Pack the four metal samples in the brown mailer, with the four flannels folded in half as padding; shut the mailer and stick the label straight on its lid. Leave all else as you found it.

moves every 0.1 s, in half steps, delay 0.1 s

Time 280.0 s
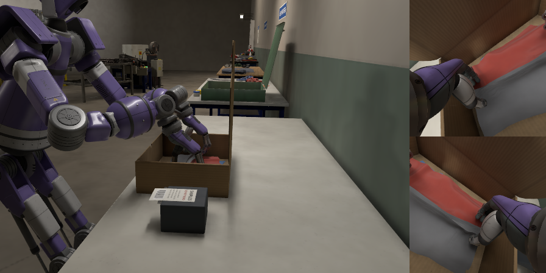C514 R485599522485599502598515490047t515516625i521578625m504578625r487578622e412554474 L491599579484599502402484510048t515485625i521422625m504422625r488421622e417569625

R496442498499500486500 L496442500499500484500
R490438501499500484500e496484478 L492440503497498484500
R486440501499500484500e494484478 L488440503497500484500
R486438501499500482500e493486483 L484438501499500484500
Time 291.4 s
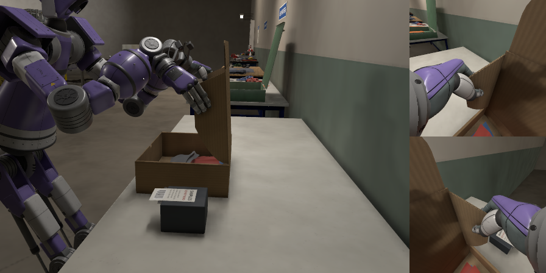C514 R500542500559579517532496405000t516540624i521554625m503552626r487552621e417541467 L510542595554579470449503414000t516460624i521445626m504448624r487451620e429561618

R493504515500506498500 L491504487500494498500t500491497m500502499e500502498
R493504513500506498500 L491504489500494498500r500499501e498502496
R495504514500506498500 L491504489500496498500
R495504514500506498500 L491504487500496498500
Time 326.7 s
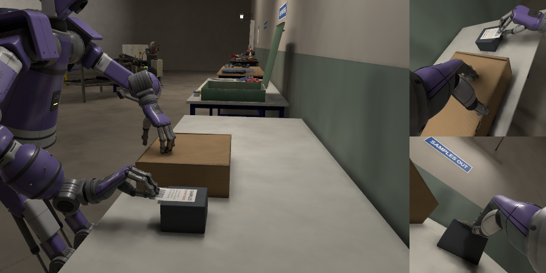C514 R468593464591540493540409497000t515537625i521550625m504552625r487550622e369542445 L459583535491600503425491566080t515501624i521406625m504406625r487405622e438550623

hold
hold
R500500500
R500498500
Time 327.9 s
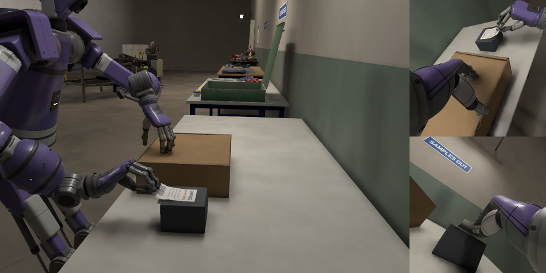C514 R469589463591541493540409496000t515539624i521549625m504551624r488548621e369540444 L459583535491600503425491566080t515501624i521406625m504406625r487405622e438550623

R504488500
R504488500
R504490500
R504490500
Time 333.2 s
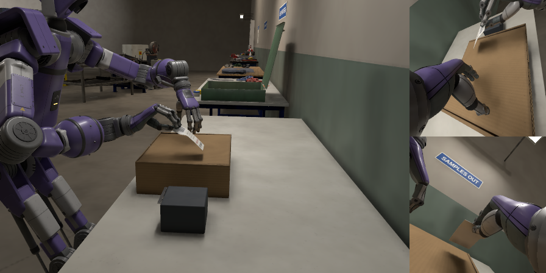C514 R479563526591541495541409497000t515539624i522550625m504551624r488548621e387561464 L484575575495600509447490584080t515501624i521406625m504406625r487405622e433536653

R506506554 L518504531500504500500
R506506554 L519504533500504500500
R504506554t503511496i499496498e522522544 L519506533e497488512
R504508554e522520544 L519506533502502500500
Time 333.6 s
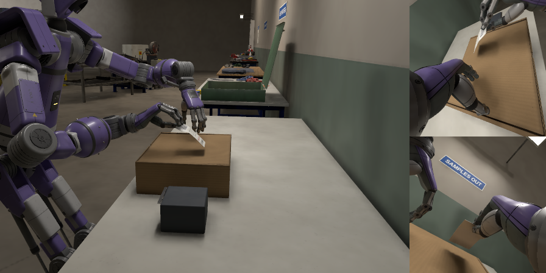C514 R480564537591541495541409498000t515539624i522550625m504551624r488548621e391567474 L488576582495600508449490586080t515501624i521406625m504406625r487405622e432535655

R506506550e517518543 L518506531500504500500
R503506542e513514537 L516504527
R502504532 L512504521
R502504522 L507502515
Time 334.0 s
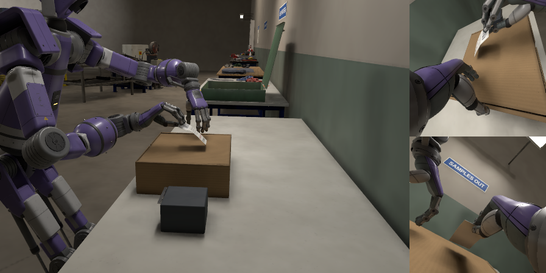C514 R481565548591541495541409498000t516539624i521549625m504551624r488548621e394570482 L491577588495600509451490587080t515501624i521406625m504406625r487405622e431534657

R501502514
L502500502
hold
hold
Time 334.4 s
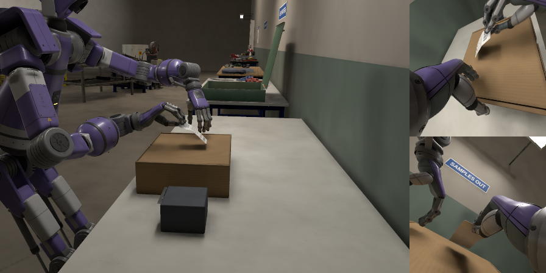C514 R481565550591541495541409498000t516539624i521549625m504551624r488548621e395571484 L492578590495600509451490587080t515501624i521406625m504406625r487405622e431533657

Li500499500
Lt517493501i500491498m500496500r500499500
Lt545466495i502475491m500485499r499490499
Lt557439478i504463482m500465494r498473493
Lt538420460i504467480m500455485r497465487
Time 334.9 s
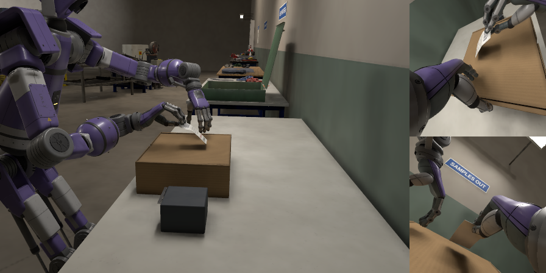C514 R481565550591541495541409498000t516539624i521549625m504551624r488548621e395571484 L492578590495600509451490587079t533493626i522396623m504401625r487403622e431533657

Lt501425455i504474480m500463483r496463479
Lt484451469m500479487r497476483
Lt482478487i501493493m500488490r498488490
Lt489492497m501493493r499495495
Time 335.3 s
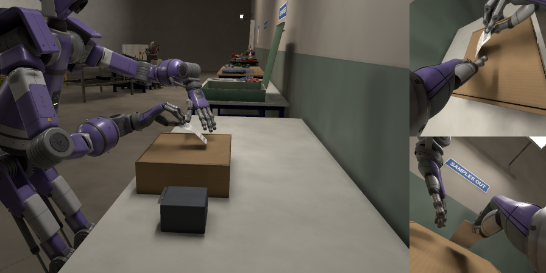C514 R481565550591541495541409498000t516539624i521549625m504551624r488548621e395571484 L492578590495600509451490587033t567404578i527359599m504353609r483360603e431533657

hold
R500504500 Lm500498497
R500506500 Lt500500499m500498498
R500510500 Lm500497497
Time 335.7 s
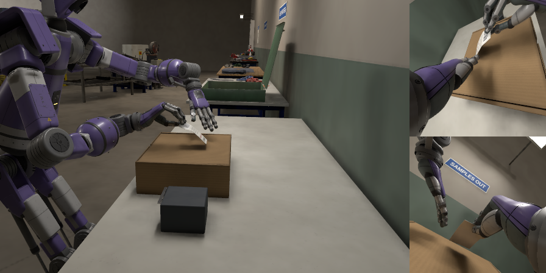C514 R481566550591541495541409498000t516539624i521549625m504551624r488548621e395571484 L492578590495600509451490587029t556396575i527357597m505348605r482355598e431533657

R500510500 Lt500500499
R500510500 Lt499499500m500498497
R500512500
R498512500498500502500
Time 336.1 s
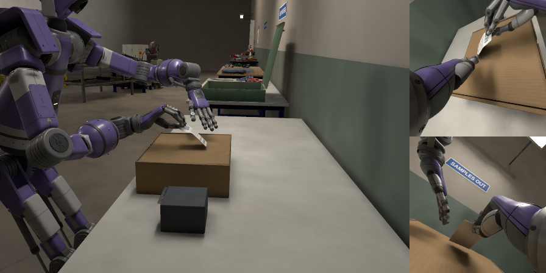C514 R481568550591541495541409498000t516539624i521549625m504551624r488548621e394571484 L492578590495600509451490587030t556396574i527357597m504347603r482355598e431533657

R498512500 Lm500499498
R498510500i500498499
R496510500 Lt501500500m500499498
R494510500 Lm500497497
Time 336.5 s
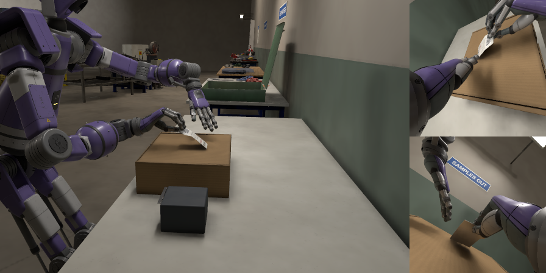C514 R481571550591541495541409498000t516539624i521549625m504551624r488548621e393572484 L492578590495600509451490587028t556396574i527357597m504349605r482355598e431533657

R494510500
R496510500500500502500
R496510500
R496510500500502502500 Lt499500500m500498497
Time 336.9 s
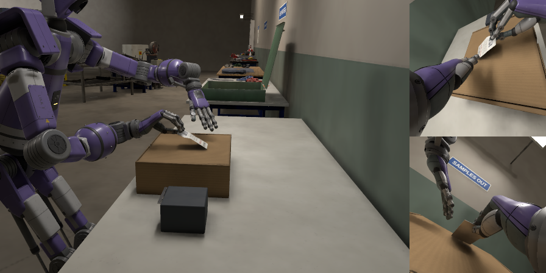C514 R480573550591542495542409498000t516539624i521549625m504551624r488548621e392572484 L492578590495600509451490587029t556396574i527357597m504347603r482355598e431533657

R494510500
R494510500500500502500
R496510500 Lm500499498
R496510500500500504500 Lm500498497
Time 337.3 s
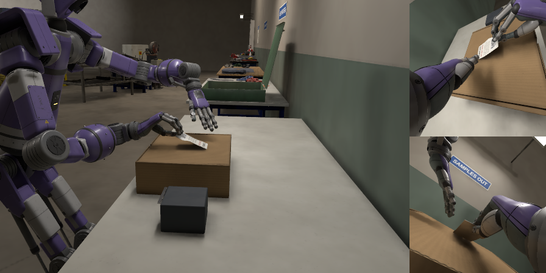C514 R478575550590543494543410498000t516539624i521549625m504551624r488548621e391573485 L492578590495600509451490587029t555396574i527357597m504348604r482355598e431533657

R496510500e502498498
R496510500500500502500
R498510500500500502500
R498510500500500504500
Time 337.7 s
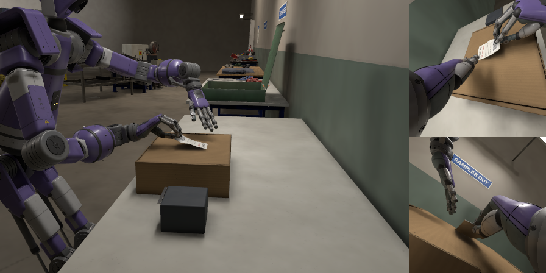C514 R477578550589545494545411498000t516539624i521549625m504551624r488548621e391573485 L492578590495600509451490587028t555396574i527357597m504349606r482355598e431533657

R498508500
R498506500500500502500
R498504500500500502500
hold
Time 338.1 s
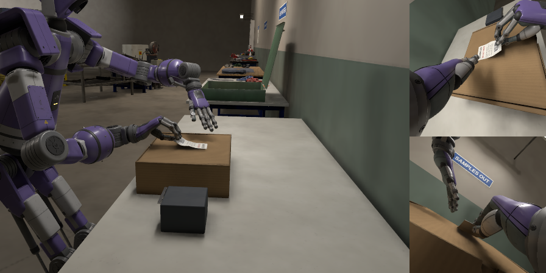C514 R477579550588547494547412498000t516539624i521549625m504551624r488548621e390573485 L492578590495600509451490587028t555396574i527357597m504349606r482355598e431533657

hold
R500500502 L500502494502506500500
L499502486502510500500
R500502502500502500500 L500504478502512500500
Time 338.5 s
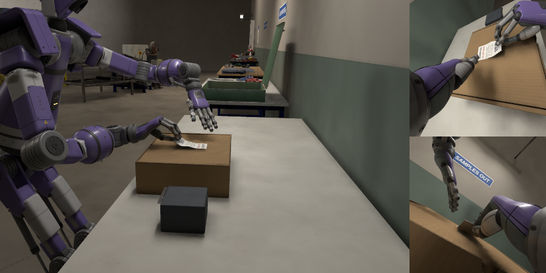C514 R477579550588547494547412498000t516539624i521549625m504551624r488548621e390573485 L492578589495599510454489588028t555396574i527357597m504349606r482355598e431534656

R500500502500504500500 L500504474502514500500
R500500502 L500504472500516502500
R500500502500502500500 L500504472500516502500
R500500502500504500500 L500506472502516500500
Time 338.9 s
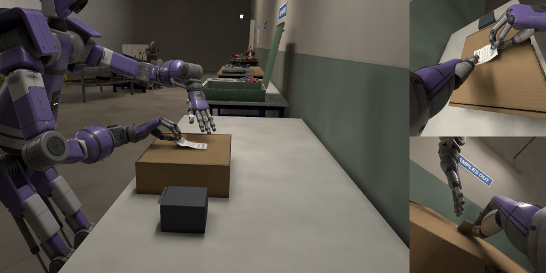C514 R477579551588547493547412497000t516539624i521549625m504551624r488548621e390574487 L492579583496599511463489592028t555396574i527357597m504349606r482355598e435534651

L500508472502518500500
L502510476502518500500
L502512476502518500500
L500512478502514500500
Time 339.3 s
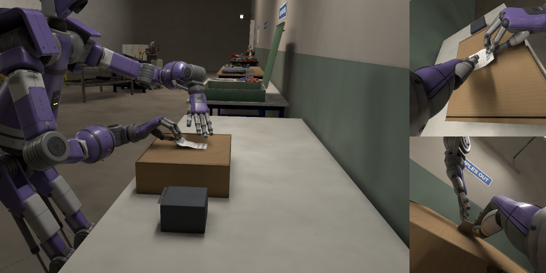C514 R477579551588547491547412496000t516539624i521549625m504551624r488548621e390574487 L492580578497599513475487596028t555396574i527357597m504349606r482355598e437535646

L501514482502514500500
L503512486502510500500
L501508490500508500500
hold
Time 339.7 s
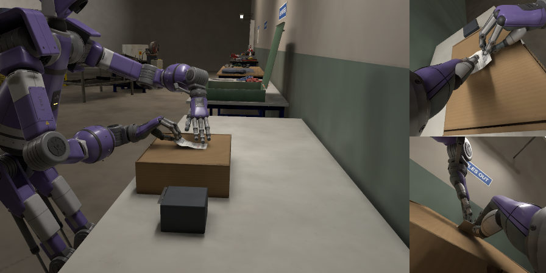C514 R477579551588547491547412496000t516539624i521549625m504551624r488548621e390574487 L493583574498599514485486598028t555396574i527357597m504349606r482355598e440536641

hold
L502500500
hold
hold
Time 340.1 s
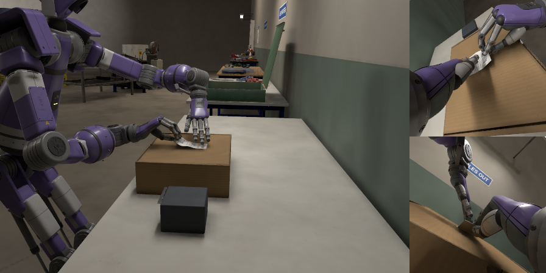C514 R477579551588547491547412496000t516539624i521549625m504551624r488548621e390574487 L493584574499599514486486598028t555396574i527357597m504349606r482355598e440536641

hold
L498506500
L498512500
L500514500
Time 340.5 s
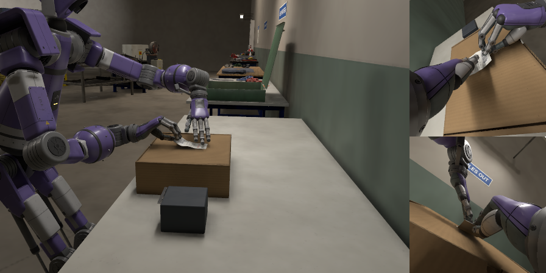C514 R477579551588547491547412496000t516539624i521550625m504551624r488548621e390574487 L493584573499599514486486598028t555396574i527357597m504349605r482355598e440536641

L502510500
L500510500m500498497
Lm499498497
Rt501511496m500498499 L500506500502500502500m499498497
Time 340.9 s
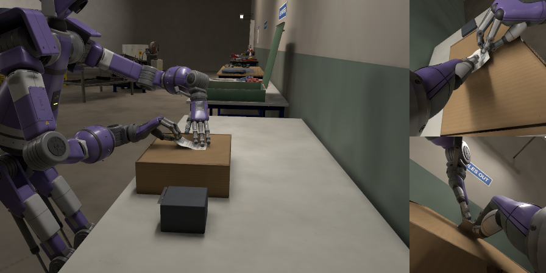C514 R477579551588547491547412496000t516539624i521550625m504551624r488548621e390574487 L493586573499599513486487598029t555396574i527357597m505348604r482355598e439537641

Lm499498496
Lm499498496
L500506500m499498496
Lm499498496
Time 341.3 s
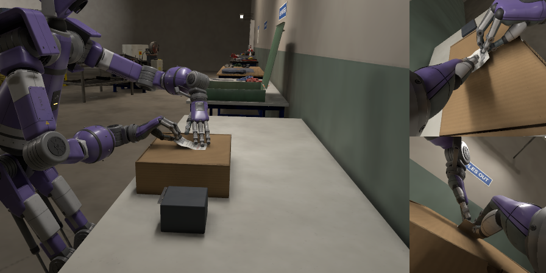C514 R477579551588547491547412496000t516539624i521550625m504551624r488548621e390574487 L493587573499599513487487598029t555396574i527357597m505347603r482355598e439538641

Lm499499496
L500506500m499499495
Lm499501497
L500504500m499497494
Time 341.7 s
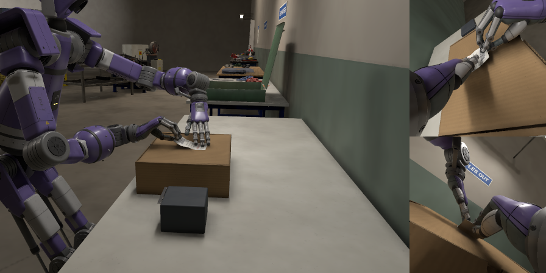C514 R477579551588547491547412496000t516539624i521550625m504551624r488548621e390574487 L493587573498599513487487598030t555396574i527357597m504346598r482355598e439538640

Lm499500499
L500504500m499500501
L500504500m500502505
Lr500500499
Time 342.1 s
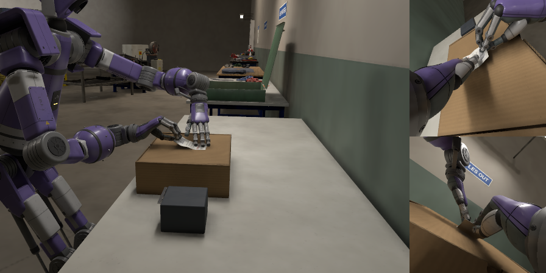C514 R477579551588547491547412496000t516539624i521550625m504551624r488548621e390574487 L493588573498599514487486598031t555396574i527357597m504344596r482355597e439538640

Lm500503505
Lm501503505r500500499
Lr500500501
Rt501509497 Lm501505506r500500501
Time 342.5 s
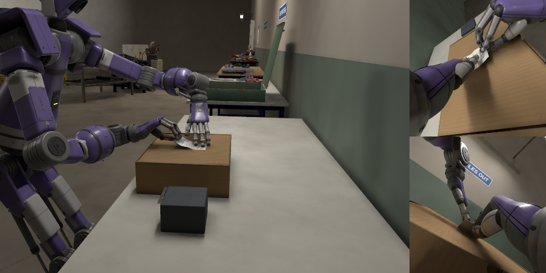C514 R477579551588547491547412496000t516539624i521550625m504551624r488548621e390574487 L493588573499599513486487598031t555396574i527357597m504344598r482355597e439538640

Rt500503499i500499500m500499500 L498506500m500504505
Rt500499500i500501500m500501500r500501500 L498508500m500505506
Rt500499500i500502501m500502500r500502500
Rt500498500i500502501m500503500r500503500
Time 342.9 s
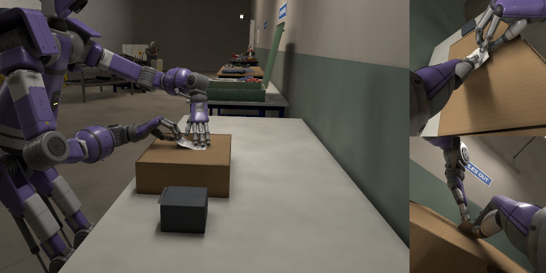C514 R477579551588547491547412496000t516538624i521550626m504551624r488549621e390574487 L493588573499599512486488598031t555396574i527357597m504344599r482355598e439538641

Rt500498500i500504501m500503500r500503500 Lm501506507
Rt500494500i500508501m500506501r500507500 Lm501506508
Rt500490500i500513501m500508501r500508500 Lm501507508
Rt499490500i500513501m500507501r500509500
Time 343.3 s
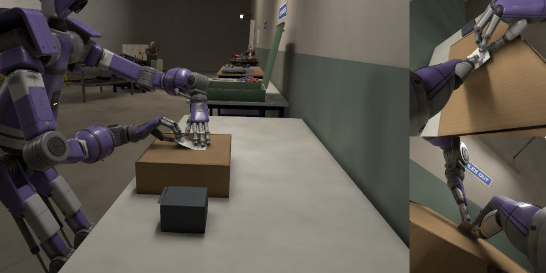C514 R477579551588547491547412496011t516532624i521558627m504558625r488556621e390574487 L493587573499599512486488598031t555396574i527357597m504345600r482355598e439538641

Rt499492500i500505499r499507501 L498510500m500507508
hold
Rm500501500 L498508502
Rt499500499r500501500 Lm500507508
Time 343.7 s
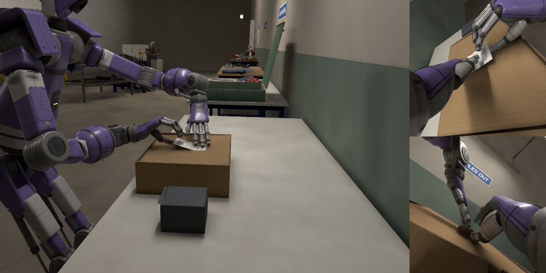C514 R477579551588547491547412496023t515524624i521563626m504562625r487562622e390574488 L493588573499599512486488598030t555396574i527357597m504345601r482355598e439538641

Rt499502499
Lm500508507
Rt500503500 L498510502m500508508
Lm500507507
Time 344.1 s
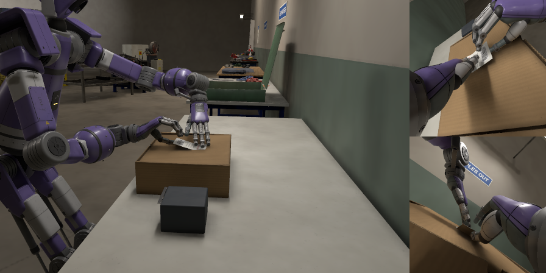C514 R477579551588547491547412496022t514526624i521563626m504562625r487563622e390574487 L493588573499599512486488598030t555396574i527357597m505346601r482355598e439538641

Rt500503500 L498508504
hold
Rt501502500
R494500502 L500508502m500508508
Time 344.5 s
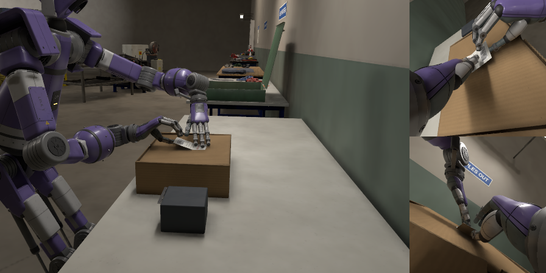C514 R477579551588547491547412496019t514528624i521563626m504562625r487563622e390574487 L493588573499599512486488598030t555396574i527357597m504346601r482355598e439538641

R486500503t501501501
R478498504
R472496504 Lm498508508
R468496504 Lm497508509
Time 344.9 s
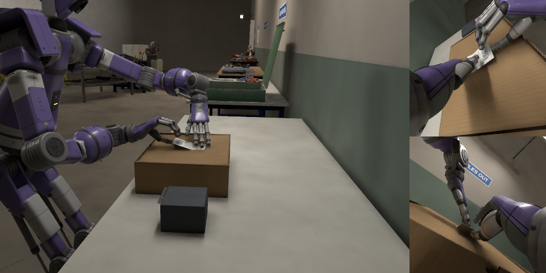C514 R474579551588547491547412496019t515528625i521563626m504562625r487563622e388575487 L493588573499599511487488598029t555396574i527357597m509347602r482355598e439538641

R466494503t500502499 Lm496507508
R468492500500500502500t500501499 Lm495507508
R476494496t500501500e491500491 Lm494507507
R479492492500502502500t500501500 Lm494507507
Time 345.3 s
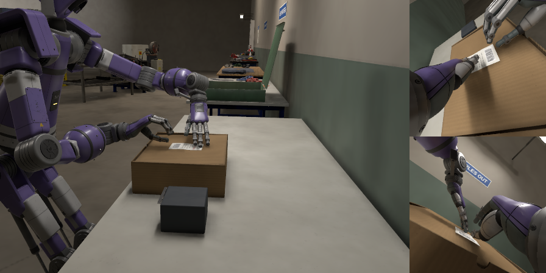C514 R467578551587548491548412496018t515530624i521563626m504562625r487563622e385575486 L493588573499599511487489599029t555396574i527357597m509347602r482355598e439538641

R481490487500500504500 Lm493507507
R481490487
R483490487500500504500 Lm492506507
R485488487 L502508504m491506507
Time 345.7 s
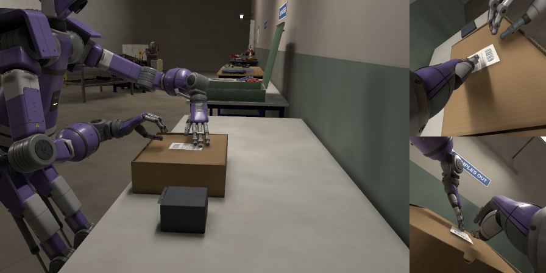C514 R463576549586550492549413496017t515531625i521563626m504562625r487563622e383575483 L493588573499599511488489599029t555396574i527357597m509347602r482355598e439539641

R487490487500500502500 Lm491506507
R489492491500500502500 L502508502m490507507
R494496494 Lm490507507
R498498496
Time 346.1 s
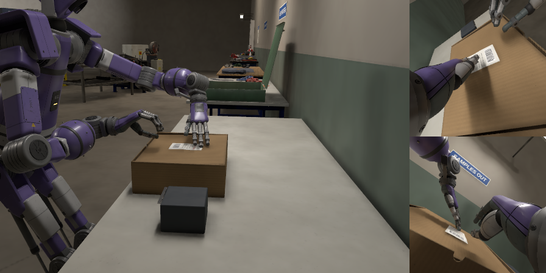C514 R460574547585551492551414495017t515531625i521563626m504562625r487563622e381574480 L492587573499599511488489599029t555396574i527357597m506347603r482355598e439538641

Lm491506505
Lm492506505
hold
Lm494506506
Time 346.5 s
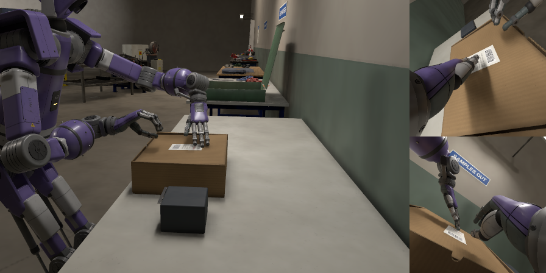C514 R459573546585551492551414496017t515531625i521563626m504562625r487563622e380574480 L492588573499599512488488599030t555396574i527357597m502347602r482355598e439538641

Lm495506506
hold
R502502500
Lm498506507
hold
Lm499506507
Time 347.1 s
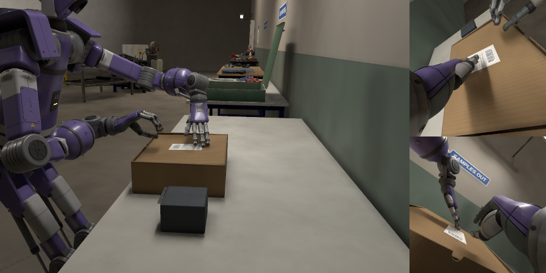C514 R460574546585551492551414496017t515531625i521563626m504562625r487563622e380574480 L493588573499599512487488598030t555396574i527357597m500346601r482355598e439538641

L500510502m500506506
R500500496500500502500t500495500i500505500m500506501r500506500 Lm500506507
R495500490t500489500i500511500m500511501r500511500 L500508502m501506506
R491500483502500504500t500484500i500516500m500516500r500514500 L500508502
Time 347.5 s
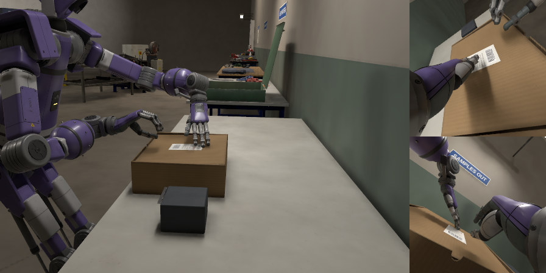C514 R459574546585552492552415496026t515526625i521567626m504568626r487568622e380573479 L493588573499599512487488598030t555396574i527357597m502346602r482355598e439539641

R486500475502500504500t500483500i500517500m500516500r500516500 Lm501507507
R484500471500500504500m500512500r500512500e490484471 Lm501506506
R484500471500500504500 Lm501506507
R486500473500500504500 Lm502506506
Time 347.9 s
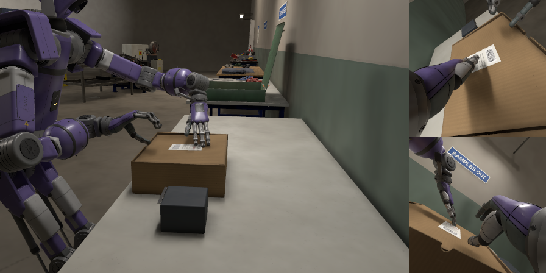C514 R456574541584554492554416495057t515511625i521583626m504583626r487583622e378571474 L493588573499599512486488598030t555396574i527357597m503347602r482355598e439538641

R486500471500500504500
R484500471500500504500 Lm502507507
R484500471500500504500
R484500471500500506500 L498510502
